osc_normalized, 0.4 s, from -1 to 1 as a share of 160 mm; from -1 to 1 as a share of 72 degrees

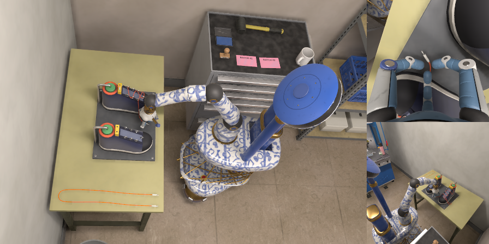R 539 -2 41, 5 -3 -100, 99 17 4, 19, tips 0 -17 132, 16 9 133, -15 8 133. Base. Camera 627 930 1962, -14 -44 -89, -99 -2 17

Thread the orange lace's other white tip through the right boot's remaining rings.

[0.022, -0.009, 0.001, 0.018, -0.025, -0.381, 0.73, 0.000, 0.000, 0.000, 0.000, 0.000, 0.000, 0.000, 0.000, 0.000, 0.000, 0.000, 0.000]
